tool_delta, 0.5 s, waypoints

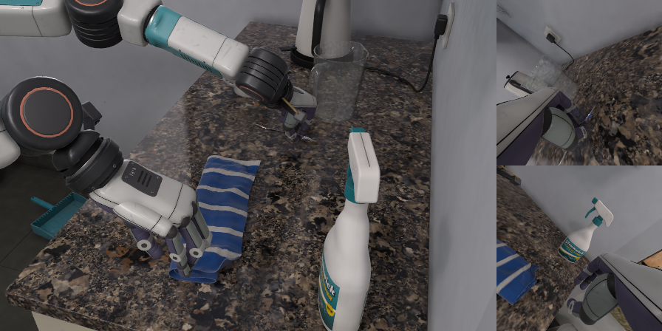R -88 430 420, 5 100 0, 99 -5 -9, 27, tips 15 27 122, 21 69 123, 4 68 123, -13 69 119, -28 72 108. L 104 541 858, -3 98 17, -70 10 -71, 0, tips 15 -41 121, 21 -60 122, 4 -50 122, -13 -52 120, -28 -54 107. Camera 574, 0 59 81, 100 -1 0

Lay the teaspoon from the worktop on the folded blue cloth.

R500498500500500500501t500500500i500500500m500500500l500500500 L496512455500500500500t500499499i500499500m500500500r500500500l500500500
